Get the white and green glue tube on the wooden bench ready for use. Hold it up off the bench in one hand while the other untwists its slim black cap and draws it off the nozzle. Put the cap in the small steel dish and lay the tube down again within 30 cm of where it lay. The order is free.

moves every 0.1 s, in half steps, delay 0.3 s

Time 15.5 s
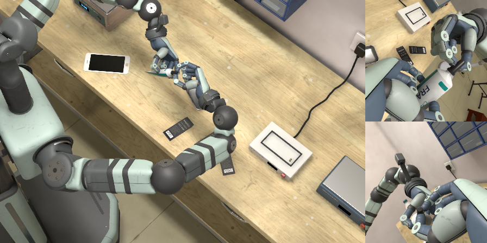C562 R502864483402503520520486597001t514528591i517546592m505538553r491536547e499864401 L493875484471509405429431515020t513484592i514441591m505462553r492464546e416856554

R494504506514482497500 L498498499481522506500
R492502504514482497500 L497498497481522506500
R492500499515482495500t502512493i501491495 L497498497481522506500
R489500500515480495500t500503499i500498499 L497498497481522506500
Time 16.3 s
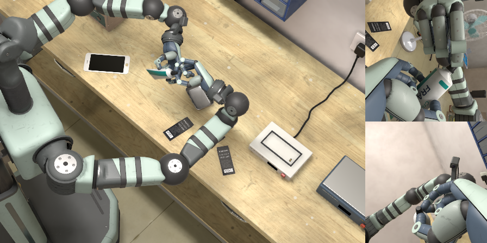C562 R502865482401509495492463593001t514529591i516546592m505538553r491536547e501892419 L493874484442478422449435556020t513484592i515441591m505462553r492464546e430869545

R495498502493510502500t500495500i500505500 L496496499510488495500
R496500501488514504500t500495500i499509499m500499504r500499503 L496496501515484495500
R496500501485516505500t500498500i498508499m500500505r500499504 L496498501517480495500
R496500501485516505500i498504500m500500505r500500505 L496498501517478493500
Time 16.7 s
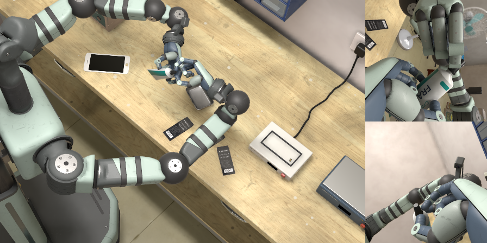C562 R502865482400508499497467594007t514525591i516550592m505538553r491536547e501891418 L493874484446483418445434550020t513484592i515441591m505462553r492464546e429868546

R496500499485516505500i499500501m500500505r500499505 L496498501519478494500
R497500497485516505500m500499504r501499504 L497498501519478494500
R495502496485516505500i500499500m500499503e493430453 L497496501520480492500
R497504497483518505500m500500502r500500502 L496496501520480492500
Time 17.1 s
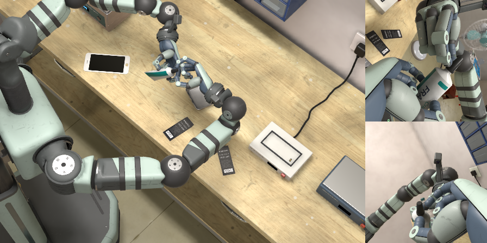C562 R502865483401504510509478597011t514523591i514556592m505537560r491534553e502881412 L493874484460497409435431531020t513484592i515441591m505462553r492464546e423862551

R499504496483520505500e485442452 L494496498519478494500
R497502497478524507500m500500501 L496496501524472492500
R498502495471532511500 L496496501534460487500
R498502493466538511500 L494494498541452485500
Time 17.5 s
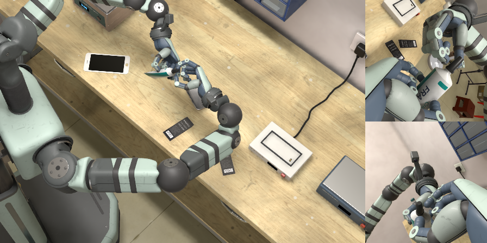C562 R503865483402502522521488597010t514523591i514555592m505537562r492534555e500866401 L493874484473511404429431512020t513484592i515441591m505462553r492464546e417855554

R497502490464540511500 L493496495543450486500
R497502490464540511500e440426453 L494498498543450486500
R497502490464540512500e435430462 L496498499543450486500
R497502490464540512500 L497498497544450484500
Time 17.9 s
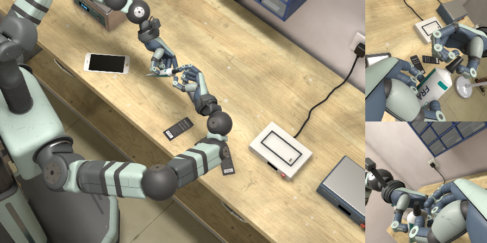C562 R503866482411502546546514588010t514524591i514555592m505536562r491534556e489846389 L494875484508540409425442468020t513484592i515441591m505462553r492464546e408842552

R494500492464540512500e425426494 L495498496546450485500
R493496491467538509500e428434506 L495498496541456487500
R494498494471532509500e430432536 L497500497534462489500
R496498494476528508500e426420594 L498502499529466489500
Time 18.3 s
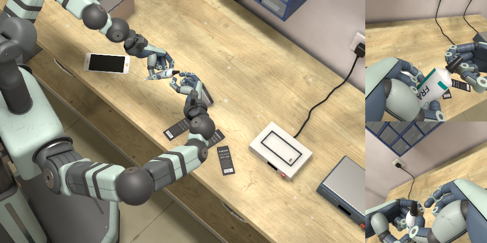C562 R503867481431512572568543559010t514524591i514555592m505536562r491534556e474831383 L495875485548566442443472423020t513484592i515441591m505462553r492464546e406827536

R495496496476524506500e424424630 L497500501527468490500
R492494497478522507500e429450626 L496500501524470492500
R492494497483518505500e449476594 L497500497520478492500
R494496498491510501500e475492553 L497500497512488496500
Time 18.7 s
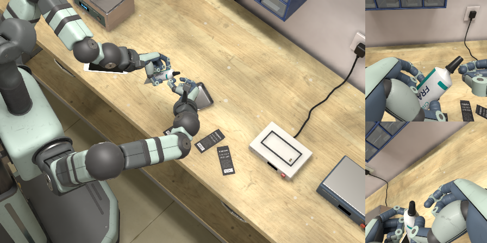C562 R503867479446522581575556534010t514524591i514555592m505536562r491534556e457815400 L495875486565571472464495407020t513484592i515442591m505462553r492464546e409819515

hold
hold
R497500501500500500500 L497500501500500500500
hold
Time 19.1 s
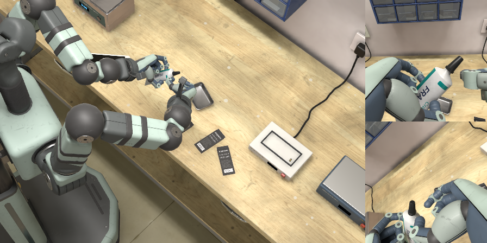C562 R503867479451526583576559526010t514524591i514555592m505536562r491534556e449811413 L495875486568571483472504404020t513484592i515442591m505462553r492464546e410819505

hold
hold
R498498506501500503500t500501500i500499500
R499498510501500504500
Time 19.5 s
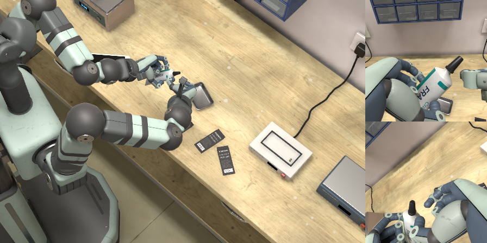C562 R503867479451526583576559526010t514524591i514555592m505536562r491534556e449811413 L495876486568571483472504404020t513484592i515442591m505462553r492464546e410819505

R498498516502500507500 L497498501
R499498521504500508500
R498498516502500505500
R499498510501500503500
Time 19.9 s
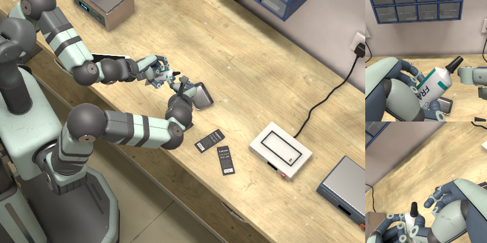C562 R503867482450523584574562527009t514524591i515555592m505536562r491534556e451812413 L496876486568571483472504404020t513484592i515442591m505462553r492464546e410819505

hold
hold
Rt500501500i500498500
Rt501504500i501495500
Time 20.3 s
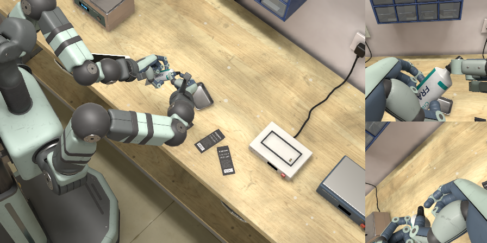C562 R503867483450521584572563527009t514524591i515555592m505536562r491534556e452812414 L496876486568571483472504404020t513484592i515441591m505462553r492464546e410819505

Ri501495500
Rt500500499i501495500 Lt501493497i501510498
Rt500497500i500495500
Rt500497500i500495500
Ri500495499
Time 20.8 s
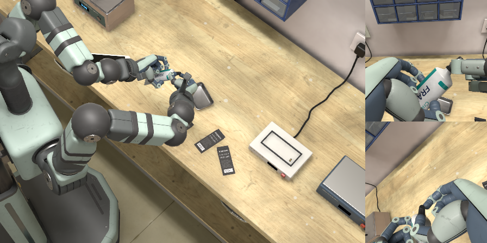C562 R503867483450521584572563527003t515527591i516549592m505536562r491534556e452812414 L496876486568571483472504404020t513484592i515441591m505462553r492464546e410819505

Rt500503499i500498498
Rt501509497i502494496m500500498r500500498
Rt500501500i500500501m500501500r501500500
Rt501505498i501494497m500500499r500500499
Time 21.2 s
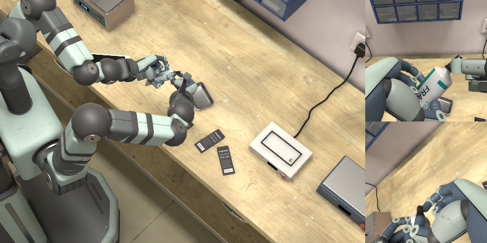C562 R503867483450521584572563527004t515524591i516545592m505536562r491534556e452812414 L496876486568571483472504404020t514484592i515441592m505462553r492464546e410819505

Rt501511495i501489493m500500498r500500498
Rt502516491i503485489
Rm500500497r500500498
Rt501518490i503484489m500500497r500500498
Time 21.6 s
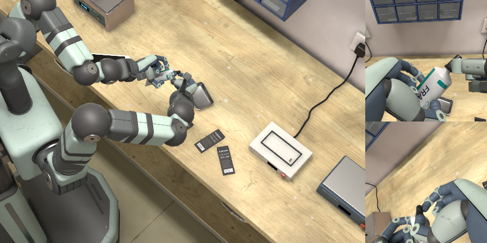C562 R503867483450521584572563527002t515526591i516544592m505537561r492534554e452812414 L496876486568571483472504404020t514484591i514441592m505462553r492464546e410819505

Rr500500498
Rm500500497r500500498
R496498501500498500500r500500498 L497498501498502499500t499493497i501511496
R497500501505494498500 L497498501493508502500
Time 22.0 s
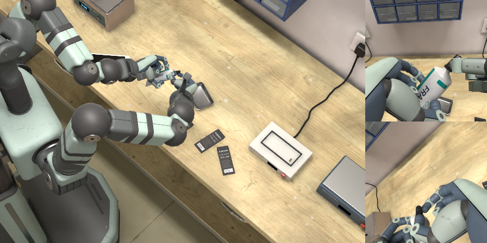C562 R503867483450521584572563527002t515526592i516543592m505537557r492534551e452812414 L495876486568571483472504404020t514484591i514441592m505462553r492464546e410819505

R497500503512488496500t502518489m500500498r500501498 L497496501485514505500
R499500504522476493500 L499496504471528511500
R499500504532468488500 L499496504461538514500
R499502504536464488500m500501499r500501498 L500498506456544516500
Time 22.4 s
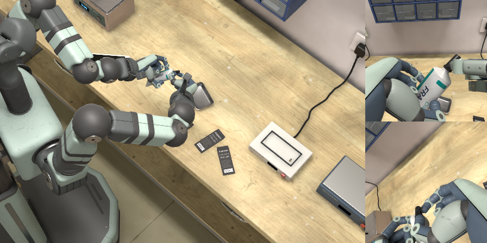C562 R503867483447519583572562532002t515526592i516543592m505537555r492534550e455813412 L495876486567571477468500405019t513484591i514441592m505462553r492464546e410819510

R497502503538462488500e592566450 L500498506454546515500
R495500502539462486500e592580439 L501496504452546515500
R496500501539462486500e587594448 L501496503452546517500
R495500502539462486500e581604465 L501496504452546517500
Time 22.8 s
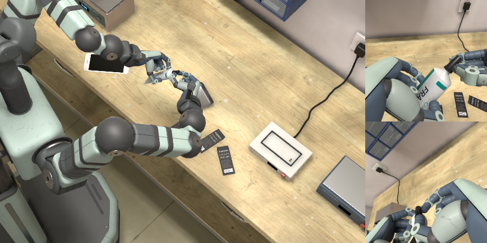C562 R503867484430506571565545561002t515526591i516543592m505537553r492535547e473824404 L495876485547565440445468423019t512484591i514441592m505462553r492464546e406827537

R497500503537462486500e574612484 L501498504452546515500
R495500502537462486500e564614504 L502498505454546515500
R495498502536464488500e556616522 L501500504454544515500
R495498502529470489500e545604533 L499500502462538512500
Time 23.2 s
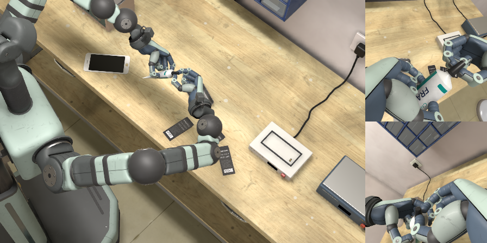C562 R503866483411495545544514589002t514526592i516543592m505538553r492536547e491845396 L494875484509537407430436468019t511483591i514441592m505462553r492464546e408843552

R495500502524476492500 L498500499469532510500
R493498502522478493500 L497500497473528510500
R490498503520478492500 L496500499473524510500
R492500504517480493500 L497500501476522508500
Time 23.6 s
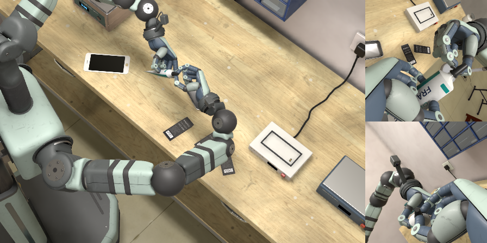C562 R503866483403495525525491596002t514526592i516543591m505538553r492536547e500867401 L494875485481511402432427505019t512484591i514441592m505462553r492464546e416855554

R494500504517484495500t503519488i503486491m500500499 L497500501478522507500
R495500502517486495500 L498500499479520505500
R494500500517484495500t502516491i502489493 L496498499479520505500
R492498499517482493500t500503498i500499499m500500501 L496498499480520508500
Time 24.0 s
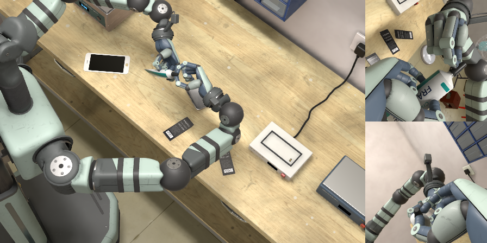C562 R503866483400498508508474596002t514526592i516543591m505538553r492536547e502885413 L493874485461488408442426534019t514483591i514441592m505462553r492464546e423863552

R492494499517482493500t499496502i499507502m500498503r500499504 L497502497480518508500
R494496500510488497500t499493502i498511502m500499506r500498506 L496502499488512504500
Rt499492501i498513502m500500504r500498507
R494496500497504501500t500493501i499513501m500500502 L496498499503496499500
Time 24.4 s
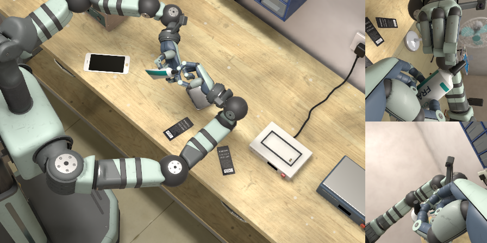C562 R503866482400502498497463593000t515531589i517540590m506538553r492536547e500895420 L493873485451474417451429551019t513483591i514441592m505462553r492464546e429870547

R494496498493510502500t500497500i499510500m500501503r500500503 L496498499508490496500t501495498i502511495
R496498499488512504500t500500499i499503500m500500505 L496496501513488494500
R498500499485514505500t500502499i500499500e506478483 L496496501517486495500
R497500501483516505500 L497498501517484495500
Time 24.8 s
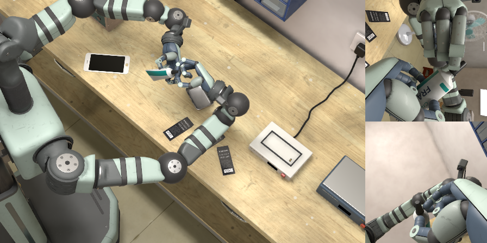C562 R503866482400502497497463593012t514522591i515556592m506537558r492533554e501894419 L493874484451473417451430552019t513483591i514441592m505462553r492464546e428870548

R496500501483516505500i500498500 L497498501517482493500
R495500496483516505500 L496496501517482493500
R496502494483518507500e496420439 L494496500519482494500
R498504495480520508500 L494496498522480493500
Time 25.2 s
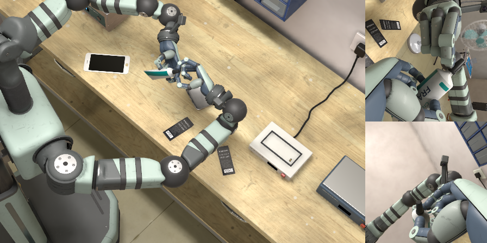C562 R503866483400498507507473596010t514524590i515556592m506537562r492534555e502886414 L493874485459484410444427539019t514483591i514442592m505462553r492464546e423864551

R499504496478520507500e486438444 L496496499522480493500
R499504497478520507500 L497496501522478493500
R497504497473528510500e470434436 L496498501529472489500
R498502495462538512500 L496496501539462486500
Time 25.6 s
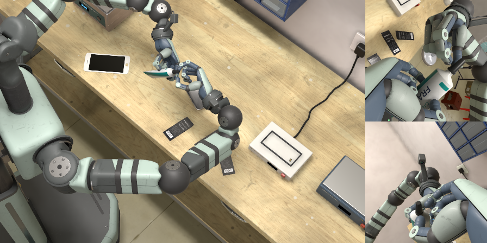C562 R503866482402495521521487597009t514524590i514555592m506537562r492534555e500868400 L493874484472501404436425518019t514484591i514442592m505462553r492464546e418857554

R496502488457542514500 L492494497546456485500
R494502487454544515500 L491494495547454483500
R495502490454544515500 L495496496546454485500
R497500490455544514500 L496498499546454485500
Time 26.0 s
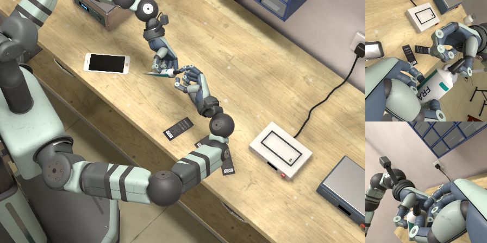C562 R504868482412495548547517587009t514524590i514555592m506537562r492534555e490851385 L494875484502531405429433477019t514484591i514442592m505462553r492464546e409845553

R497498490464536512500 L498498499539462486500
R494496494474524508500 L496498499527474490500
R495498496479518505500 L498500499519482494500
R496498501481518506500e474480497 L498500499517482493500
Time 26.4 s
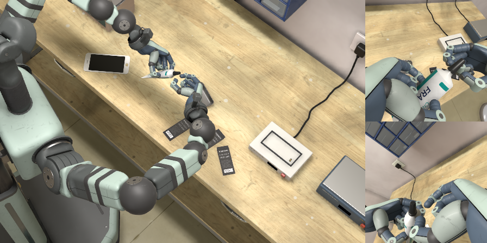C562 R504868480432506573566547559009t514524590i514555592m506537562r492534555e475835378 L495875485535558426437456436019t514484591i514442592m505462553r492464546e406830542

R496498501483516507500e497520467 L496498499517482493500
R493496495483516507500e510540455 L495498496520482492500t499494498i502510496
R493496491481520506500e504530470 L498500495522480493500
R493498495483516505500e503516486 L497500497517484495500
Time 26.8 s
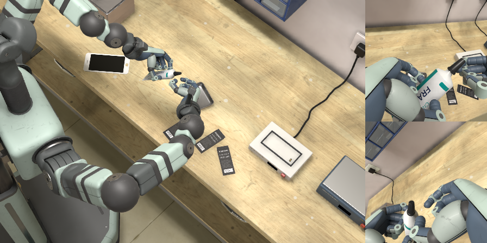C562 R504869480440513579570557543009t514524590i514555592m506537562r492534555e470833374 L495876485547564439444468423019t514484591i514442591m505462553r492464546e406825533

R496498501491508501500e506508496 L495498502508492496500
L496498505
R497500503
hold
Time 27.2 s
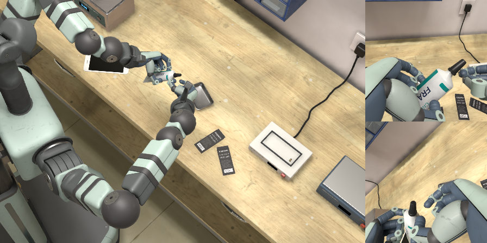C562 R504868479449520584572564528009t514524590i514555592m506537562r492534555e471838370 L495876485556569455453482414019t513484592i515442592m505462553r492464546e407821524

hold
hold
hold
R498498506501500503500
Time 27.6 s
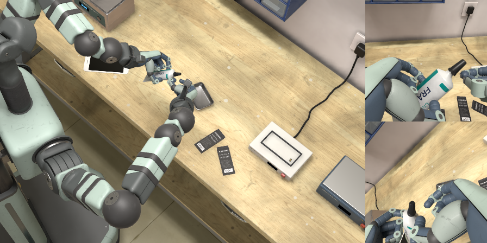C562 R504869479450521584572564527009t514524590i514555592m506537562r492534555e471838369 L495876486557569455454482413019t513484592i515442592m505462553r492464546e407821524

R499496510503502503500t500501500i500497499e512512502
R497496514506504506500t501500500i500499500e518518502
R498496516508504507500t500501499i500498499e518516504
R497496514506504506500t500500501i500501500e515512505
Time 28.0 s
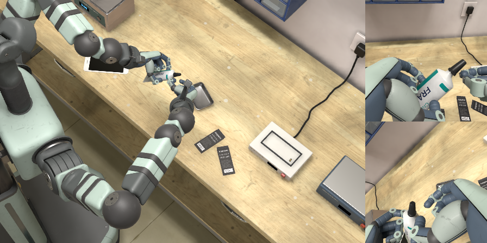C562 R504868480450519584571564528009t514524590i515554592m506537562r492534555e472839370 L495876486557569455454482413019t513484592i515442592m505462553r492464546e407821524

R497496509t500500501e511510504
R496498505
hold
hold
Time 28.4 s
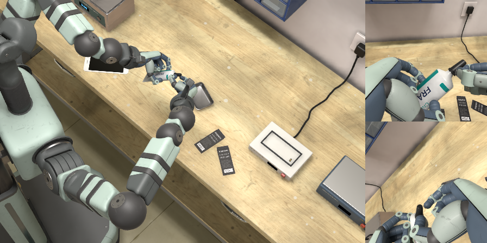C562 R504868482451513586569567529008t514524590i515554591m506537562r492534555e475842370 L495876486557569455454482413019t513484592i515442592m505462553r492464546e407821524

R497498501i500499500
Ri500495500
hold
Ri500495500
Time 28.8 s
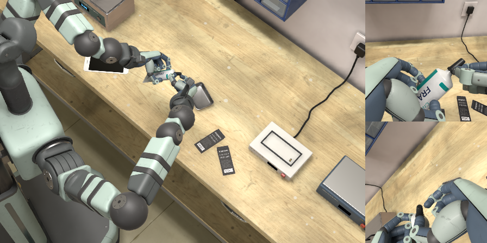C562 R504868483451513586569567529009t514524591i515554591m506537562r492534555e475842370 L495876486557569455454482413019t513484592i514442592m505462553r492464546e407821524

Ri500495500
Ri500495500
Ri500495500
Rt500501499i500499500
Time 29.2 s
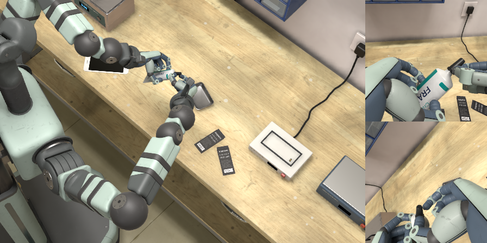C562 R504867483451513586569567529006t514524591i515549592m506537562r492534555e475842370 L495876486557569455454482413019t513484592i514442592m505462553r492464546e407821524

Rt501505498i501497498m500500499r500500499
Rt501510496i501493495m500500497r500500498
Rt502515493i503489492r500500497
Ri503488491m500500497
